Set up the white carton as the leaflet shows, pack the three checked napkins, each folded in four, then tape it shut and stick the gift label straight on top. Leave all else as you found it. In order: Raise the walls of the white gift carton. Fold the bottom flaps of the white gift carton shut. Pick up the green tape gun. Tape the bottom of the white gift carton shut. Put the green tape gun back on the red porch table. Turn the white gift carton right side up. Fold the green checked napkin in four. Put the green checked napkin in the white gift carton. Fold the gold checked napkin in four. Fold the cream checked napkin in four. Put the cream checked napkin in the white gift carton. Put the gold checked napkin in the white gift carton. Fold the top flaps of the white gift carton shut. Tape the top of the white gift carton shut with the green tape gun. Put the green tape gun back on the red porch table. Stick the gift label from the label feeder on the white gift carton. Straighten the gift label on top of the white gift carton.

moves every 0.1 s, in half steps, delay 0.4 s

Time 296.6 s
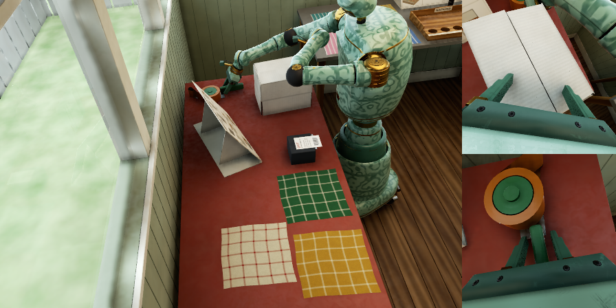C544 R459831724446584491483500598045e555774755 L551782698448581528548501588100e546743618

hold
hold
R500498500500500500478
hold
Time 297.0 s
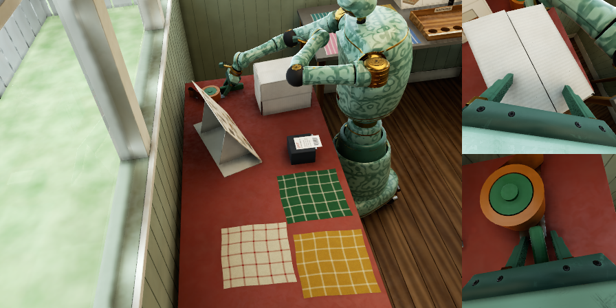C544 R458833724447584491483499598045e554774753 L551782698448581528548501588100e546743618

hold
hold
R500500500500500500488
hold
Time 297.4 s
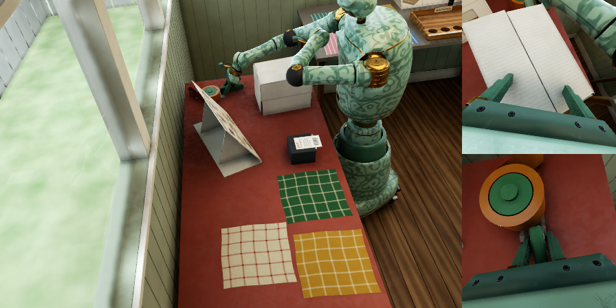C544 R458833724447584491483499598024e554774752 L551782698448581528548501588100e546743618

hold
R500500500500500500490
R500500500500500500490
hold
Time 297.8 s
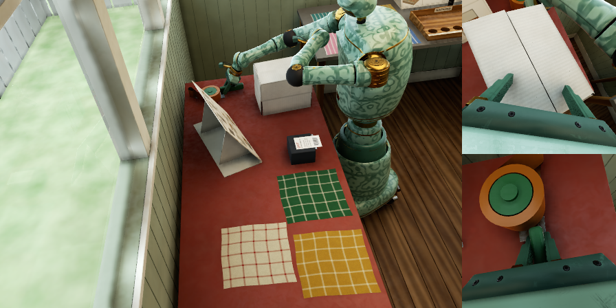C544 R458833724447584491482500598022e554774752 L551782698448581528548501588100e546743618

hold
R499488502
R499476502
R499466502
R501466502
R499478502
hold
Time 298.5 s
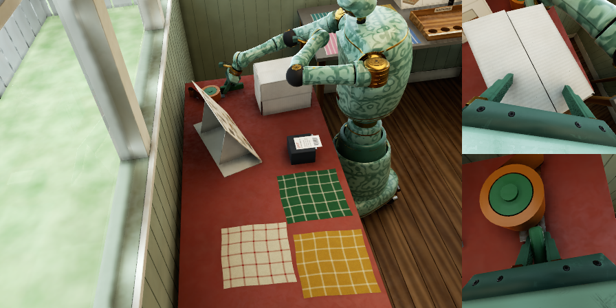C544 R458832724448585491482499598022e554774752 L551782698448581528548501588100e546743618

R501496498
R501496498499500504500
hold
hold
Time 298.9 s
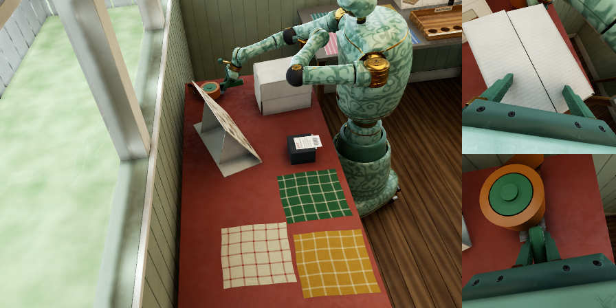C544 R458827724448585491482499598022e554772754 L551782698448581528548501588100e546743618

R501468502e499484516
R503438505
R504426507
R504430507
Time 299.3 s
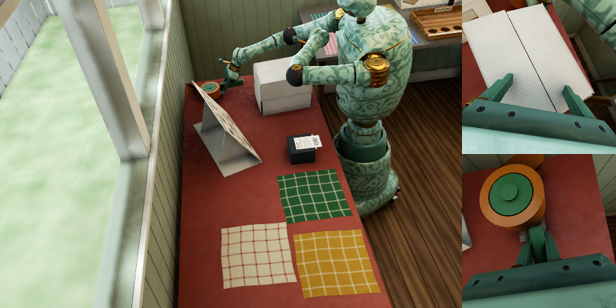C544 R458827724447584491482499598022e554772755 L551782698448581528548501588100e546743618

R502430509
R502428507
R504428507
R504426507
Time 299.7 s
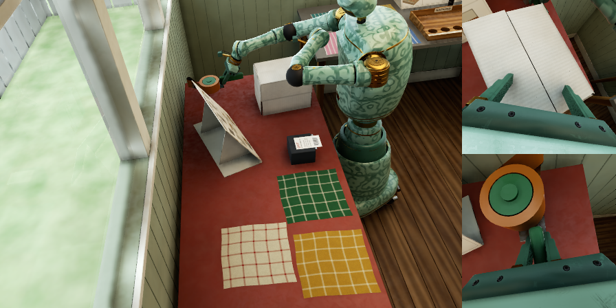C544 R458815725447584491482499598022e554768758 L551782698448581528548501588100e546743618

R510430507497500503500
R516430509
R520430510
R520428510
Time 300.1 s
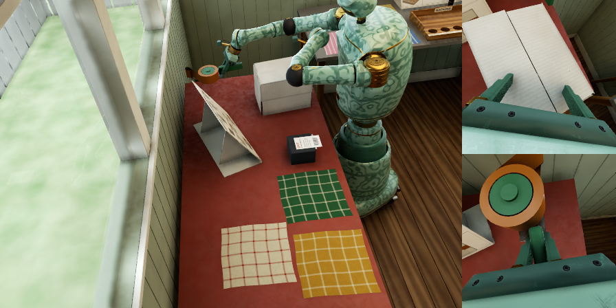C544 R459800727447584491482499598022e553762762 L551782698448581528548501588100e546743618

R519430507
R517434507
R511458505
hold
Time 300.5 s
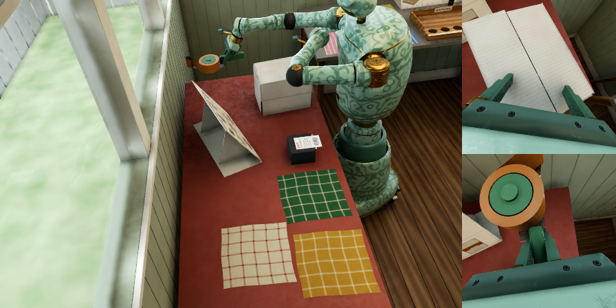C544 R463785729446584491482500598022e554756766 L551782698448581528548501588100e546743618

hold
R500494500
hold
L498504501
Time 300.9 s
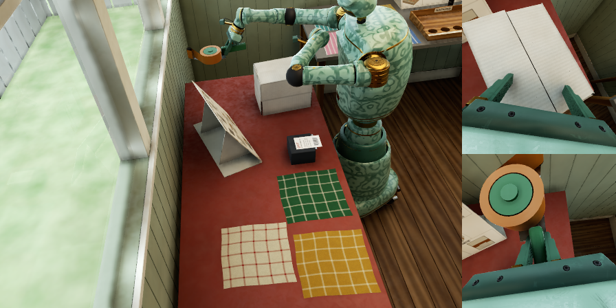C544 R466775730446584491483500598022e555751769 L551782698448581528548501588100e546743618

L496504501 B499502499
L491504502 B497503497
L489506501500498500500 B496504496
L489506503 B496505495
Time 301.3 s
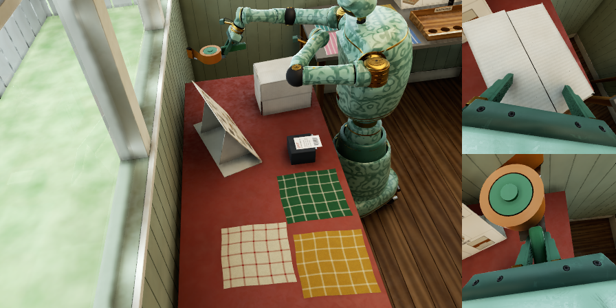C544 R465774730446584491483500598022e555751769 L551782698448581528548501588100e546743618

L487506503501498498500 B495506494
R500498500 L484504504501498498500 B494506494
L482504505500496500500 B493507493
L477504506 B492509492
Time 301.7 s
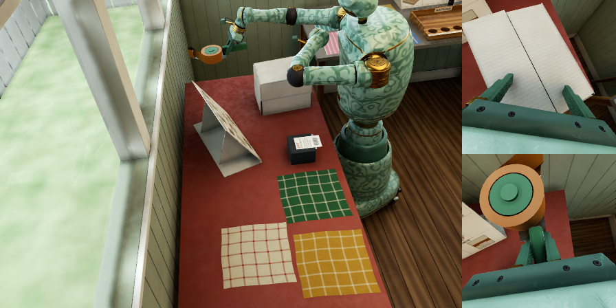C544 R467774730446584491483500599022e557751769 L550782698448581528548501588100e547743618

L477504506500496500500 B491509491
L476504504500496500500 B491510491
L475506507500496500500 B490511490
L474506505501496498500 B490511489
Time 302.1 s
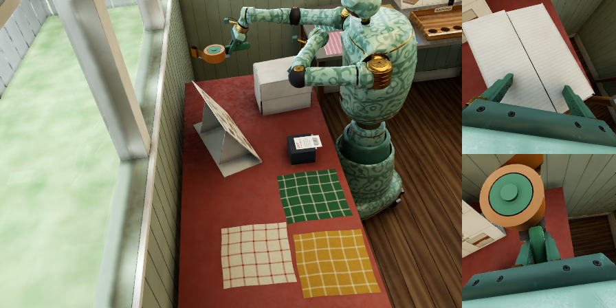C544 R472775731446584492486500599022e561751767 L550782698448581528548501588100e549744617

L471504506501496498500 B490511489
L471504506500496500500e501516502 B489511489
L471504508500494500500 B489512489
L471504506500494500500 B489512489
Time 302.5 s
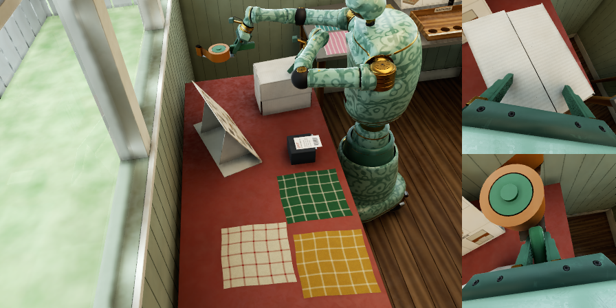C544 R478775732446584494489500599022e568751765 L550782698448581528548501588100e552744616

L471506506 B489512489
L471506506500496500500 B489512489
L471506506500494500500 B489512488
L471504506501494498500 B490511489
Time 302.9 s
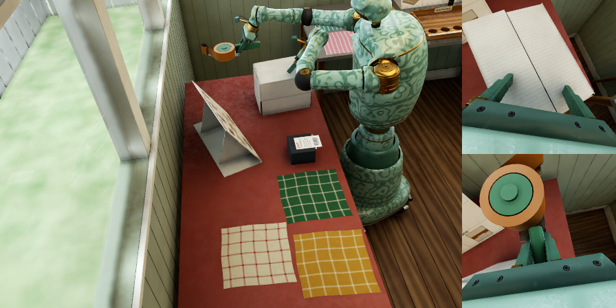C544 R485775732446584496492500600022e576751763 L550782698449581527548501588100e555746614

L473504507501496498500 B490511490
L473506507500496500500 B490511490
L476506504500496500500 B491510491
L478506504500496500500 B492509491
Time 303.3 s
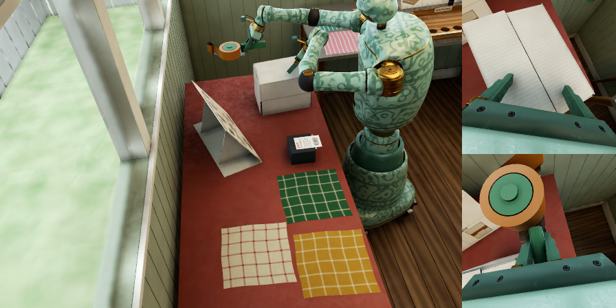C544 R492775733446584498496500600022e585751760 L550782697448581528548501588100e558747613

L478506504500496500500 B492508492
L480504505 B493507493
L482504503500496500500 B494506494
L485506502 B495506495
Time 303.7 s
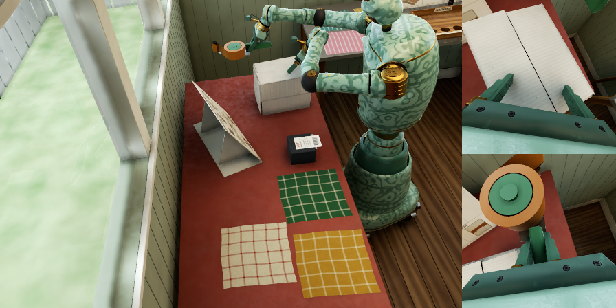C544 R499775732446584500499500600022e592751757 L550782697449581528548501588100e561747612

L487506503 B496505495
L489506501501498498500 B497504496
L493506502 B497503498
hold
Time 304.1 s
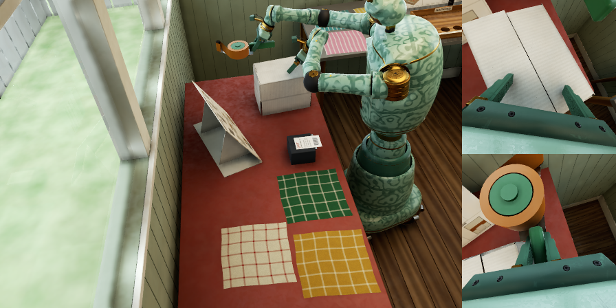C544 R503775732446584501501500600022e597751755 L550782697448581528548501588100e564748612

hold
L498506499
hold
hold
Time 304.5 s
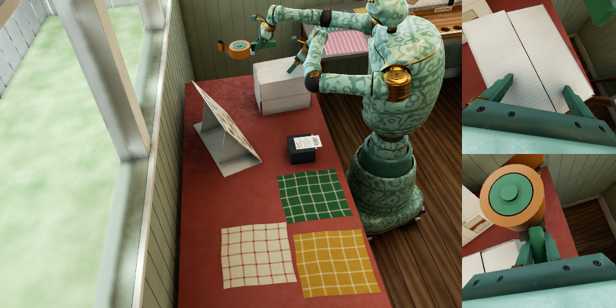C544 R505775732446584501502500600022e600751753 L550782697449581528548500588100e565748611

R503486488491504495500 L500500500500500500500
R507474477480510488500
R506468473477512487500
R506468473476510489500 L501506498
R506468473476510489500
R505468474479512488500
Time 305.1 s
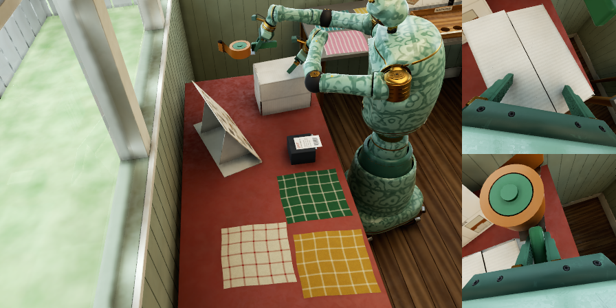C544 R505774731448585500503502600022e599750753 L550782697448581528548501588100e565748611

R504466472479512488500
R504466472478510490500 L500508500
R505468474478510490500
R505468474477510487500
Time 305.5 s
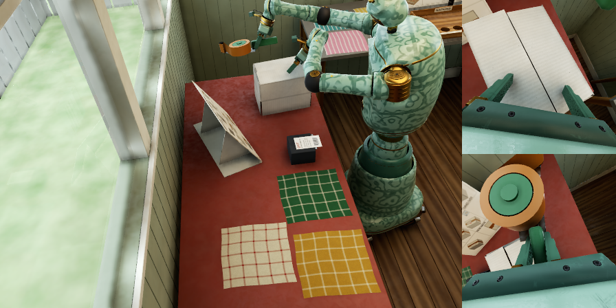C544 R507768725457590488513519597022e595745749 L550781697448581528548501588100e565747611

R503466474477510487500 L500508500
R503466474477512487500
R505466474479512488500 L501508498
R505468474479510488500
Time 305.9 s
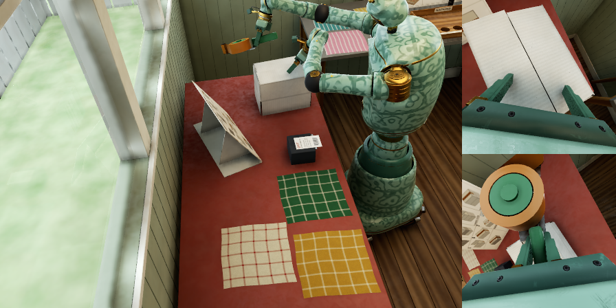C544 R508761720466591477524533591022e592739744 L550782697448581528548501588100e565748611

R503474474477510487500
R502478471477512487500
R504480472477512487500
R504478472477512487500
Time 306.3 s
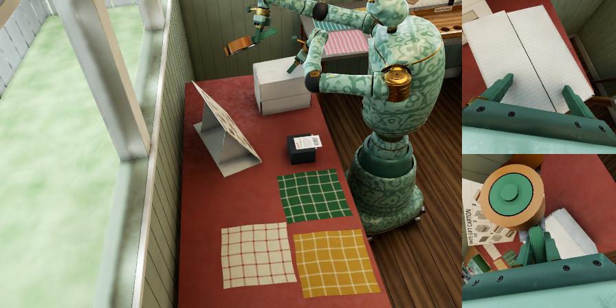C544 R509755714474589463537544582022e589733739 L550782697448581528548501588100e565748611

R503478474477512487500
R504478472477512487500
R503478474477512487500
R501478473475512487500
